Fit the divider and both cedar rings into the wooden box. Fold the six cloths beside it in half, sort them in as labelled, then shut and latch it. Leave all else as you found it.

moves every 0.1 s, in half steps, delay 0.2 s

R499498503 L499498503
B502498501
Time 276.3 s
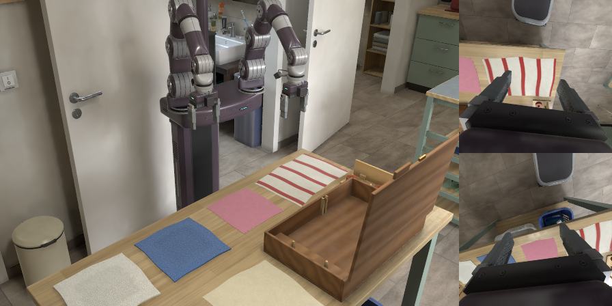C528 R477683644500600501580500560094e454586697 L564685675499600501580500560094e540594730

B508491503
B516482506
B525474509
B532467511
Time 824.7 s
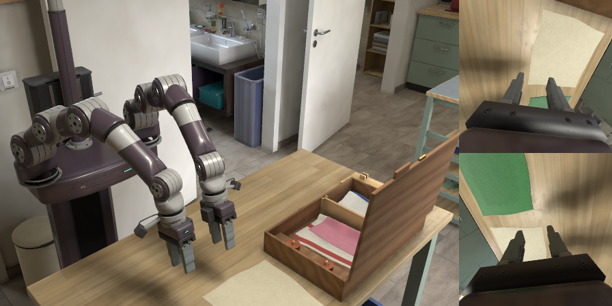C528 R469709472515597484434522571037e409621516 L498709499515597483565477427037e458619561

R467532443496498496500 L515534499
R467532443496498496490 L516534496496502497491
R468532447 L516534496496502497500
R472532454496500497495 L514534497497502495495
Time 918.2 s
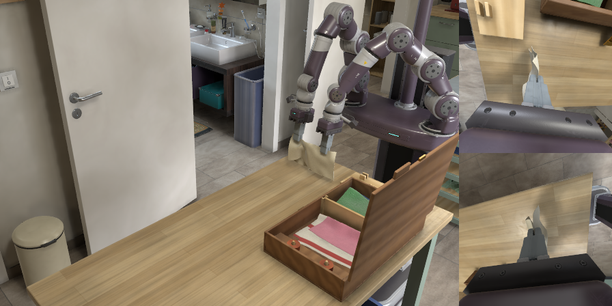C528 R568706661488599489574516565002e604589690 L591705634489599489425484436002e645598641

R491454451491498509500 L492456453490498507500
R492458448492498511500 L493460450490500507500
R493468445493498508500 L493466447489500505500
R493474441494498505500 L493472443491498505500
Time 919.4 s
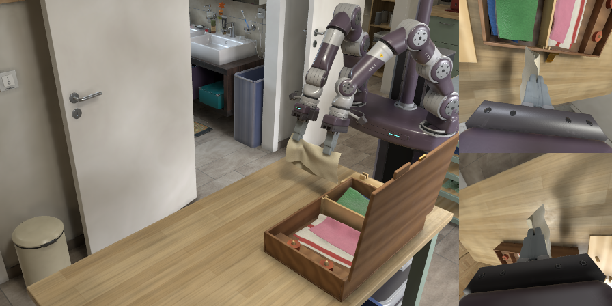C528 R562689623474593476568536564002e608590680 L586689597479593472430465438002e651594629

R495490433494498505500 L495490433493500504500
R497494432494498505500 L496492435493498504500
R495496433494498505500 L498494434493498504500
R497496432494498505500 L498498434493500504500
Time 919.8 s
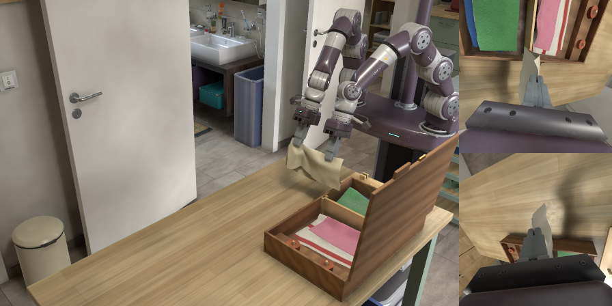C528 R560688608471592473566540563002e607594673 L584687582476592468431461439002e651595624

R497498432494498505500 L498498434493500504500
R498498438496500504500 L498498438493498504500
R499498462497500504500 L501498462
L501498488
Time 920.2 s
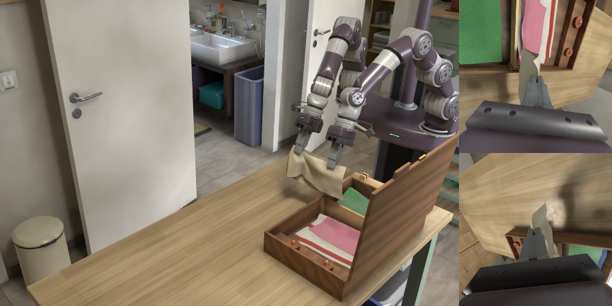C528 R559688594468590470564544562002e606599664 L583687568474590464432457440002e650598618

hold
L502496504498500501500
hold
hold
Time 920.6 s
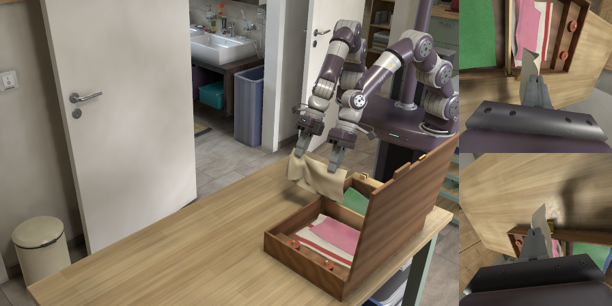C528 R559688592467589469564545562002e606600664 L583687567474589463433456441002e650599617

hold
hold
R499498503 L500496504
hold
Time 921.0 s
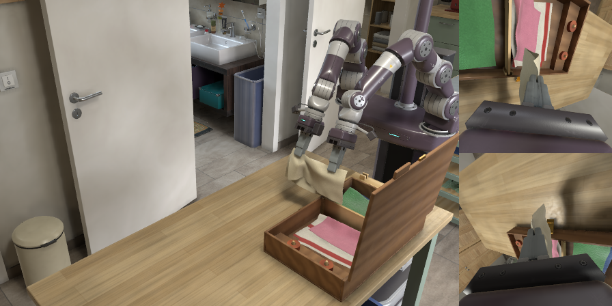C528 R559688592467589469564545562002e606600664 L583687566474589463433456441002e650599617

L500498504
R502498504
hold
hold
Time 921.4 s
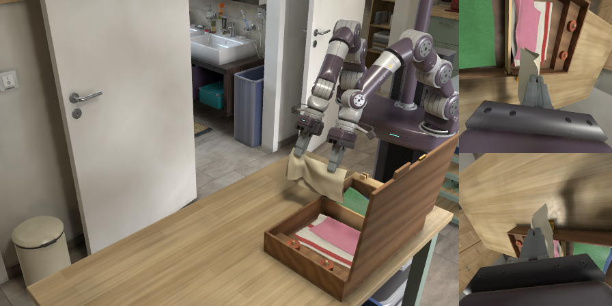C528 R559688592467589469564545562002e606600664 L583687567474589463433455441002e650599617

hold
hold
hold
hold
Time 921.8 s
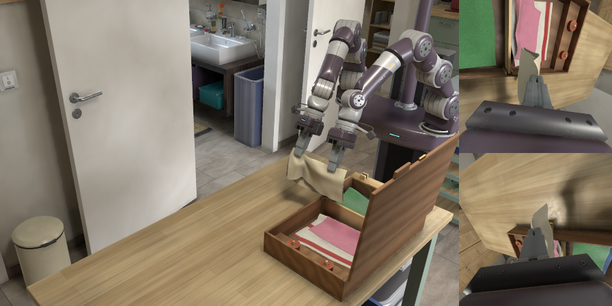C528 R559688592467589469564545562002e606600664 L583687567474589463433455441002e650599617

hold
hold
hold
hold
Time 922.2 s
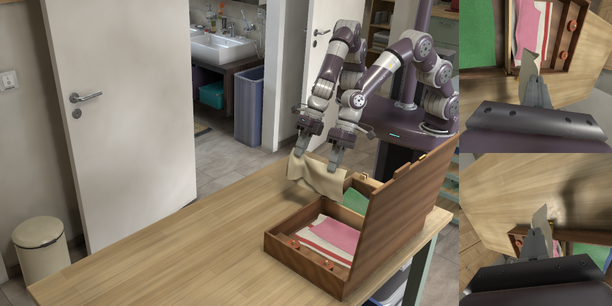C528 R559688592467589469564545562002e606600664 L583687567474589463433455441002e650599617

hold
hold
B500501500
B500509500
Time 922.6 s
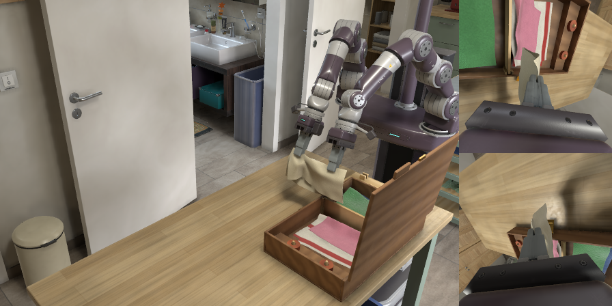C528 R559688592467589469564545562002e606600664 L583687567474589463433455441002e650599617

L503498501 B500523500
B501538499
B501550499
B501556500
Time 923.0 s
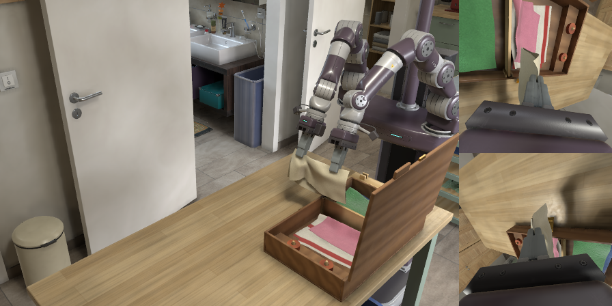C528 R564688588468589468564545562002e612600657 L588687562474589462433455441002e656599611

R504498498 B501557500
B501551499
B501540499
B501525500
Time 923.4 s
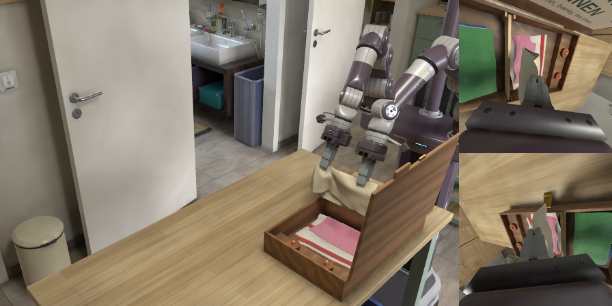C528 R581688569467589469564545562002e627600641 L605687543473589463433455441002e671599594

hold
hold
hold
hold
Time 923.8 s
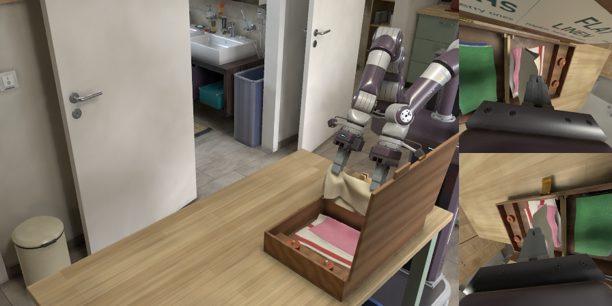C528 R584688565467589469564545562002e632600636 L609687539473589463433456441002e675599589

hold
hold
hold
hold
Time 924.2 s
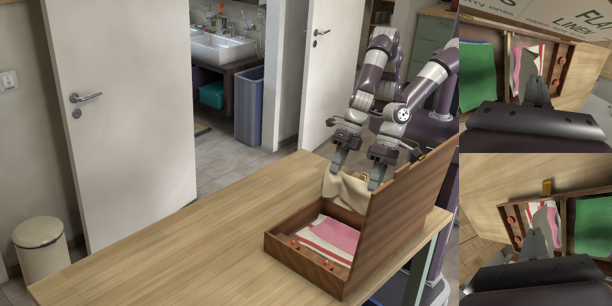C528 R585688565467589469564545562002e632600636 L609687539473589463433455441002e675599589

hold
hold
hold
hold
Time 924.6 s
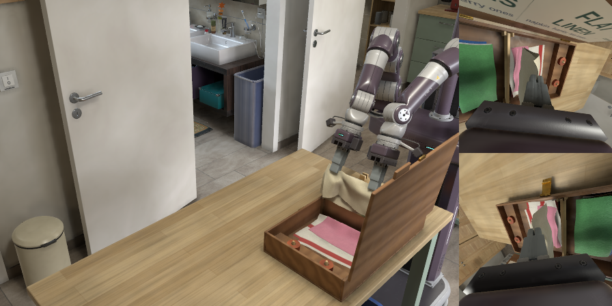C528 R584688565467589469564545562002e632600636 L609687539474589463433455441002e675599589

R499498498 L499498498
R487502487498500501500 L488502486498500501500
R474506471497500504500 L474506471495500503500
R467508461496500504500 L467508461496500504500
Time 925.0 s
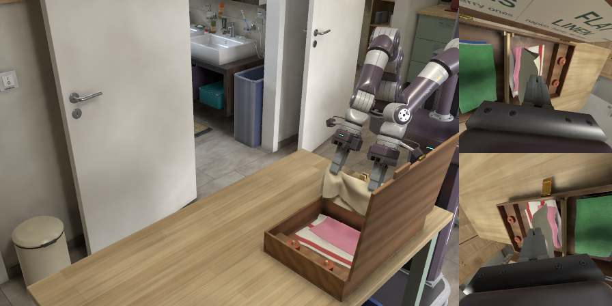C528 R583688564467589469564546562002e631601635 L608687538473589463433455441002e675600588

R464508460494500505500 L466508459496500504500
R465506462494500505500 L468508463494500505500
R468506464496500504500 L468506464493502504500
R468506464496500504500 L468506463493502504500
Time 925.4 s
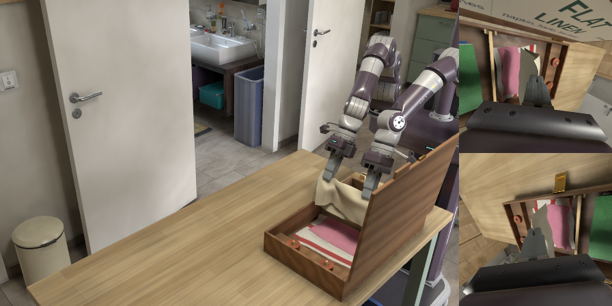C528 R576690555464587466563549560002e627608629 L600690529471587460434452443002e670606584

R466508464494500505500 L468506463494500505500
R466512464494500505500 L468510463494500505500
R469514466494500505500 L469514466494500505500
R472520472496500504500 L475522472496500504500
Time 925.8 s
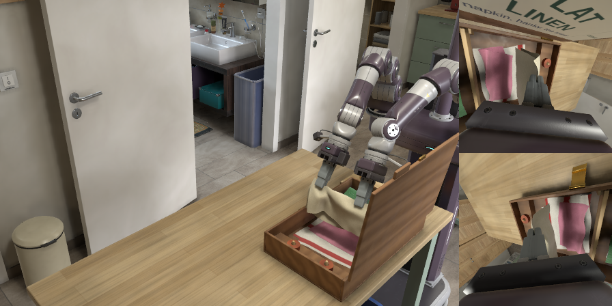C528 R568693547462585464561553559002e623616624 L593692521469585457435448445002e665614580

R477526476496500504500 L478526478496502504500
R481532480496500504500 L479532481496502504500
R483536484496500504500 L483536484496500504500
R487538487496498504500 L487538487496500504500
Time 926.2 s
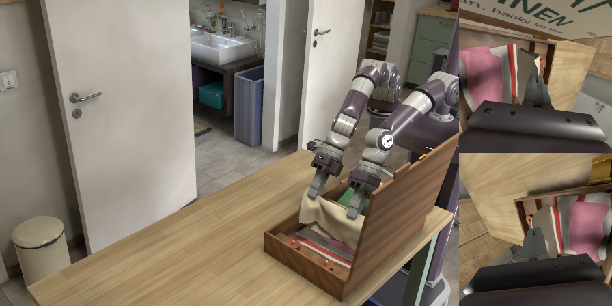C528 R563699541460583461560556557002e620625620 L587698516466582455436445447002e661623576

R488536490496500504500 L488536490496500504500
R496532496 L496532496
R501526502498500501500 L504526503
R509522509501498497500 L509522509501500497500
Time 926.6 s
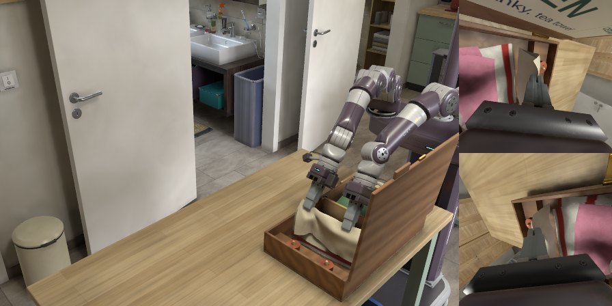C528 R560707539458581460559558556002e618633618 L585706513464581453437442448002e659630575

R514520515504500496500 L514520515504500496500
R519518520508500494500 L519518520507500492500
R522518522509500491500 L522516522509498491500
R522516522509500491500 L522516522509498491500
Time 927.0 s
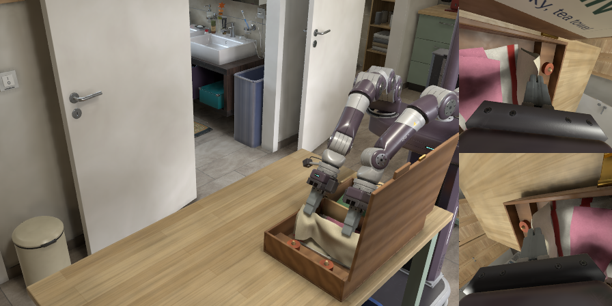C528 R563712541460584462560555558002e618633618 L587711515467583455435446447002e658630575

R522516520507500492500 L522518520507498492500
R522518520507500492500 L522518520507498492500
R522518520507500492500 L521516519508500494500
R519516520507500492500 L519518520508500494500
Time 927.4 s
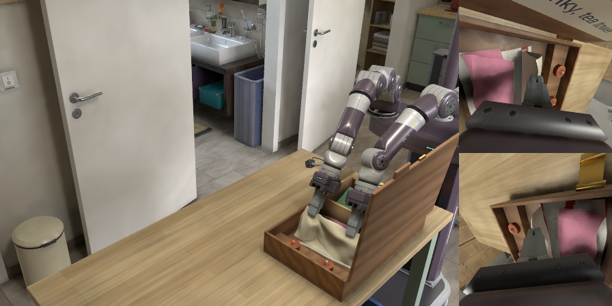C528 R567716545466588467563548561002e618632618 L591715519473587460433453443002e658630575

R519516520507500492500 L521520519507498492500
R519518520509500491500 L519520520509498491500
R520520517509500491500 L519518520509498491500
R518520518508500494500 L519518520507498492500
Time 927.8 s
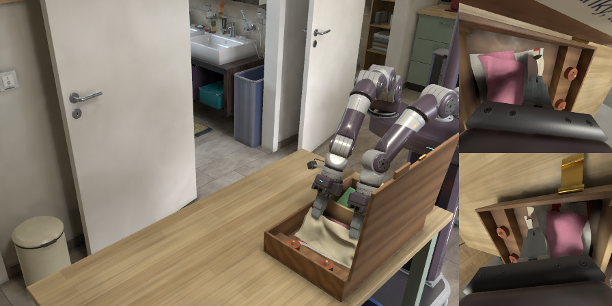C528 R571720549471592472566540563002e618632618 L595719523478591465431460440002e658630575

R518520518506500495500 L520520517505500493500
R519520520507500492500 L520520517505500493500
R519520520507500492500 L518520518507498492500
R518520518507500492500 L516520519508498494500
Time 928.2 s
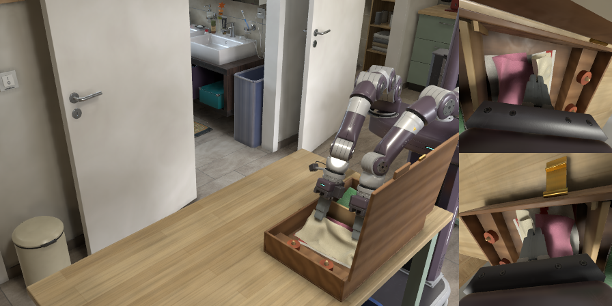C528 R574724552476594477568533565002e619634618 L599724527483594469429467437002e658631575

R517520516505500493500 L517518516506500495500
R517518516506500495500 L517518516505500493500
R514516515506500495500 L516516514505498493500
R510510511504500496500 L510510511504498496500
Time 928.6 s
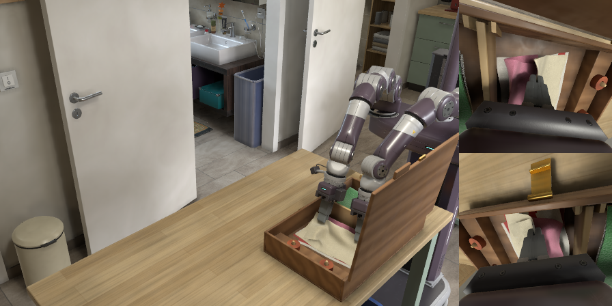C528 R578729555481596481569527567002e618635617 L602728530488596473428473435002e657633575

hold
hold
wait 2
R501498502502500499507 L503498501502500499508
R501498502503500496517 L503498501504500498517
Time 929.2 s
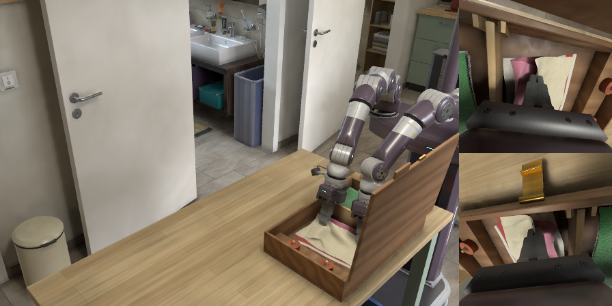C528 R579730556483597483570524567002e618636617 L603730531490596475428476434002e657634575

R504498503503500496500 L503498501503500496500
R504496503503500496500 L502496504503500496500
R507494505504500496500 L506494508504500496500
R510488511506500495500 L510490511506500495500
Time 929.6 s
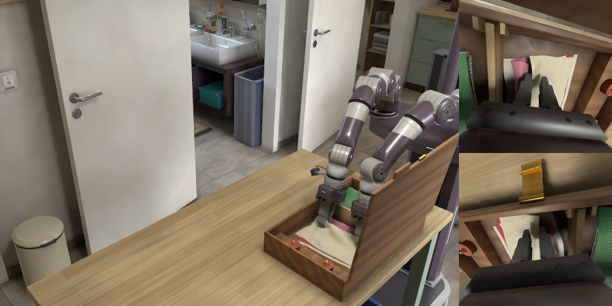C528 R579730557485598485570521568019e618637617 L603730531493597477428479434019e657635575

R511482512506500495500 L513482512505498493500
R511474512505500493500 L513474512505498493500
R506468508 L506468508
R502462504500500500500 L501462502500500500500
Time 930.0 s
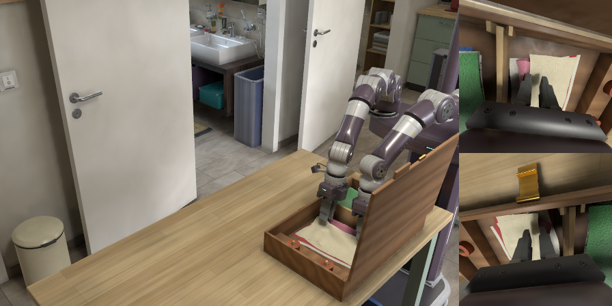C528 R581727558489599489571515568019e618635617 L605726533497598481428485433019e657633575

R500460500 L499460498
R499458498499500503516 L499460498499500503517
R498456501497500504500 L499454503497500504500
R498450505496500504530 L500450504496502504532
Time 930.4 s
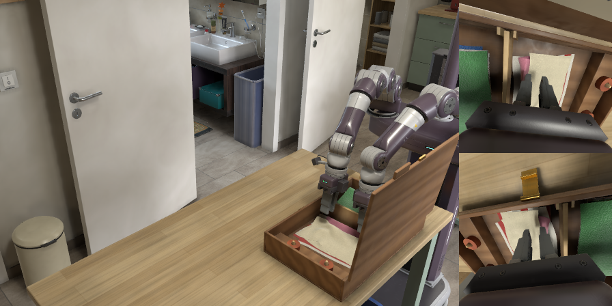C528 R580719558489599489571516568020e619630618 L605719533496598481428485433019e659628576

R500446509494500505500 L499446507494502505500
R500446509494500505515 L499444507494500505540
R499446507496500506500 L498444505494500505540
R498450505496500506500 L498450505496500504514
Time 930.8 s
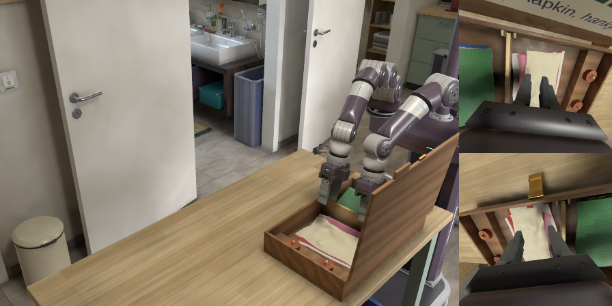C528 R580709559485598485571521568065e621621622 L605708534493597478428479434051e662620579

R500468504 L499468503497500504500
R499488503498500501500 L501488502
hold
hold
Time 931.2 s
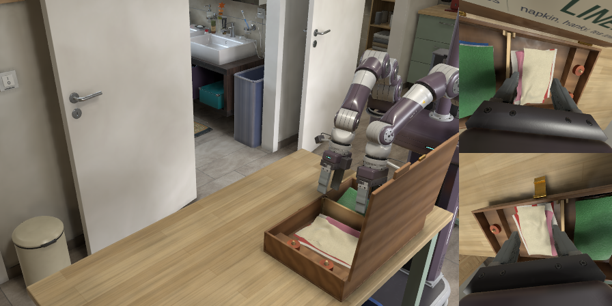C528 R579702560482597483570524567065e622617624 L604701534490596475429476434065e664615580

B500499500
R504498503 B500492500
B500480500
B500465500
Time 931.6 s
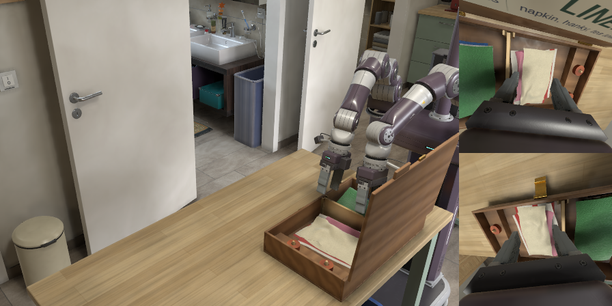C528 R579702560482597483570524567065e621617625 L604701534490596476429476434065e663615581

B501453499
B501444499
B501439499
B500438500
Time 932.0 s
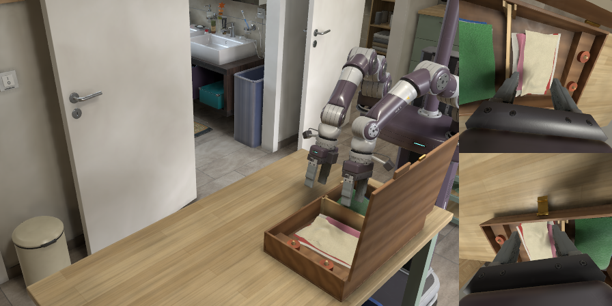C528 R566702574482597483570524567065e608617638 L590701548490596475428476435065e650616594

B500441500
B500449499
B501460499
B501473500
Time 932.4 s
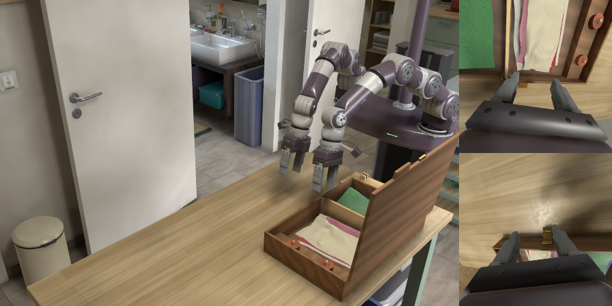C528 R548702592483597483570524567065e591617656 L573701566490596475428476435065e633615612

B500488500
hold
hold
hold
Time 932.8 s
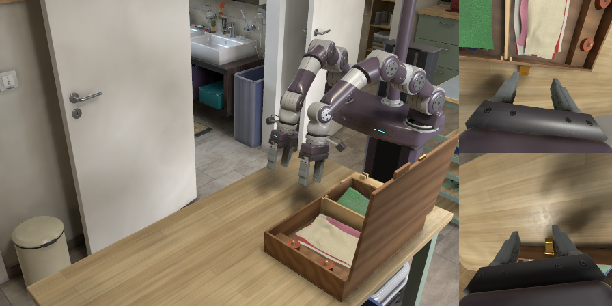C528 R543702597483597483570524567065e586617661 L568702571490596475428476435065e628615617

hold
hold
hold
hold
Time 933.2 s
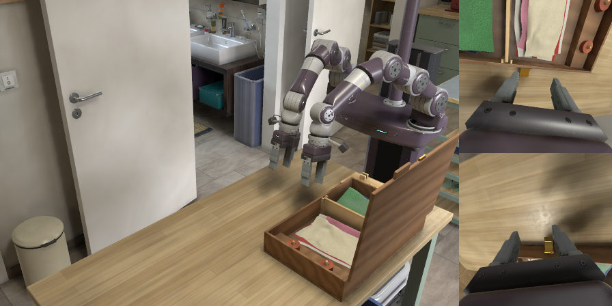C528 R543702596482597483570524567065e586617661 L568701571490596475428476435065e628616617

hold
R501498511498500501503 L509476491500490509500
R496500522498500501504 L514454479499478516500
R497498529 L519442475497472520500
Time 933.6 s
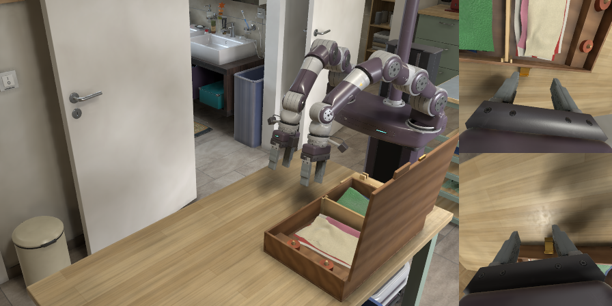C528 R543702597482597483570525567069e586616661 L569700570489596475430475433065e629614617

R497498529499500503500 L519442475497472520500
R496500527 L518442473498474519500
R495502525498500501503 L518444473498474519497
R495500525496500502500 L518444473499472521497
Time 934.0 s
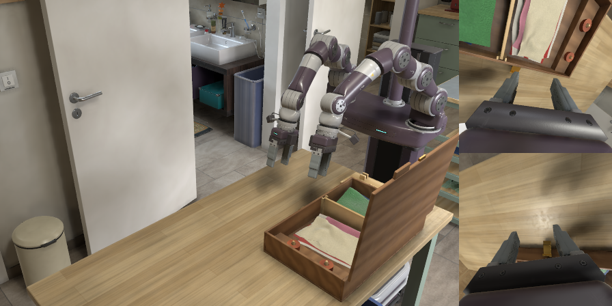C528 R542702603481597482570526567069e586613665 L572688564481594470450465421065e636606617

R496500527 L518444473499472521500
R497500526 L518442473498474519500
R497500526499500503504 L520442474498474519500
R496500527 L518442473497474520500
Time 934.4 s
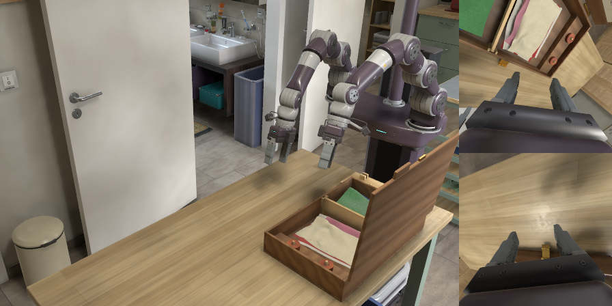C528 R541703607480596480570528566072e586610668 L575677558473590465472458414062e642600618

R496500527498500501500 L518442473497472520500
R495500525498500501500 L520444474498472519500
R495500525498500501503 L520446472498474519500
R495500525499500503500 L522448469498474519500
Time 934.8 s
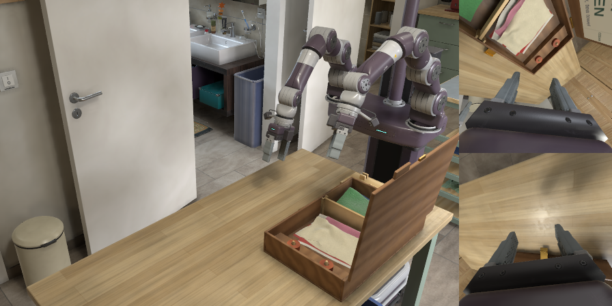C528 R540703613479596479569530566076e586607671 L579665552469585458496454411062e648595619

R495500525499500503500 L524452468498474519497
R497502524498500501500 L529454465497472520500
R496502522498500501504 L532460461497472520500
R495502521 L535464458497474520500
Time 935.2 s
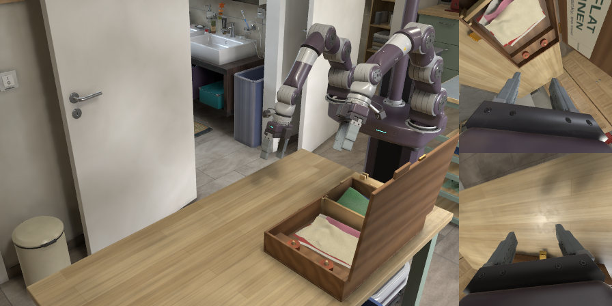C528 R539704617478595478569531566079e585605674 L584655545466580450520454413059e653593620

R495502521499500503500 L536466455498474519500
R495502521497500504500 L537468454498472519500
R495502521496500502503 L539468453497472520497
R495502521498500501500 L540468455497474520500
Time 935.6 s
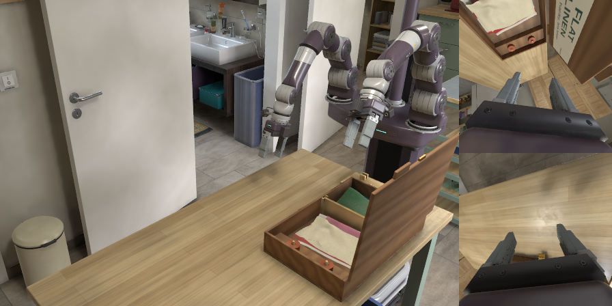C528 R537705621476594477568533565083e585604676 L591648535466574442543458420059e657591619

R495502521 L540468455497474520500
R497502520499500503500 L540470455497472520500
R496502518 L537472459498474519500
R497500513498500501500 L525480474499484512500
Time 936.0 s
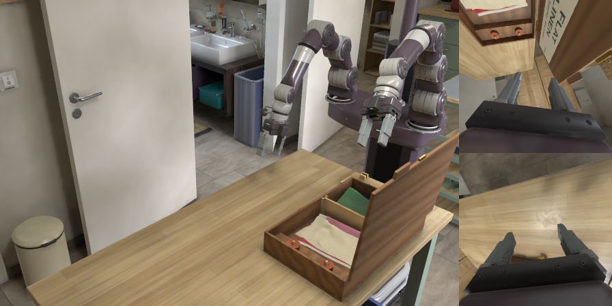C528 R536705625476594476568535565086e584603678 L599642525468568434564464432056e660591617

R499500507500500500503
hold
hold
hold
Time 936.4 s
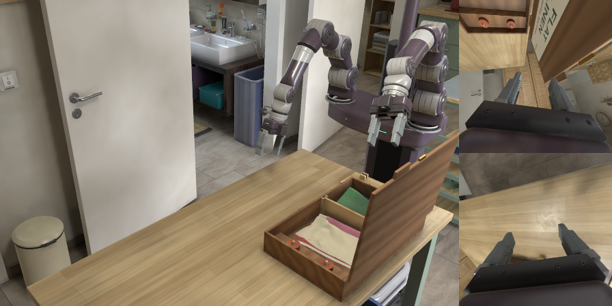C528 R535706627475594475568535565089e584603679 L602640521469567432570468436056e661591616

hold
R500500509498500501500 L518486482497488508497
R497502517498500501503 L533474463497478517500
R495502521498500501500 L542470454499474521500
R495502521498500501503 L542470454498474519500
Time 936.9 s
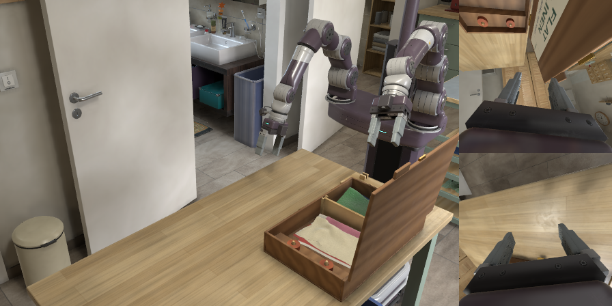C528 R535706628475593475567536565089e584603680 L604638518471565430575470441053e661591615

R495502521 L542470454497472520500
R494502519499500503500 L537470459497474520500
R496502513 L524480477497484513500
R499500507498500501500 L510490493
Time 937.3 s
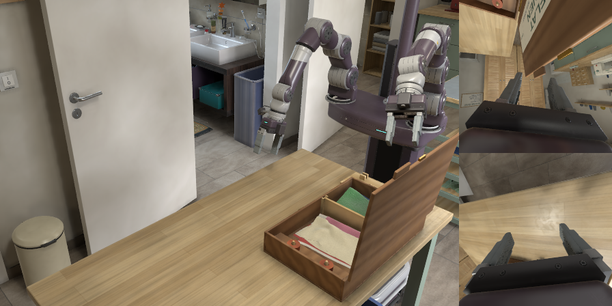C528 R534707632474593474567537564093e583602682 L613633508476560424588481457053e663593611

L503496501
hold
hold
hold
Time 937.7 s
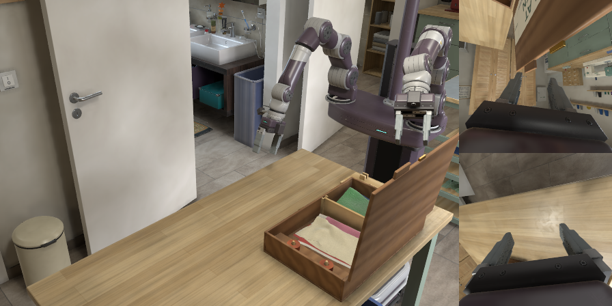C528 R534707633474593473567538564093e583602682 L615631506477559422591484461053e663593611

hold
L500498504
hold
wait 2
L496514488499500498496
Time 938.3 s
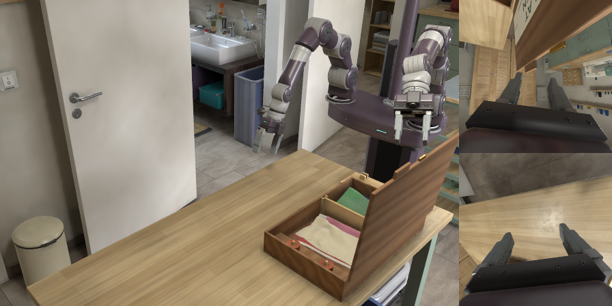C528 R534707633474593473567538564093e583602682 L614631506477559422591484461053e663593611

L492530475499500498494
L490540467501502497500
L491538469
L494528474
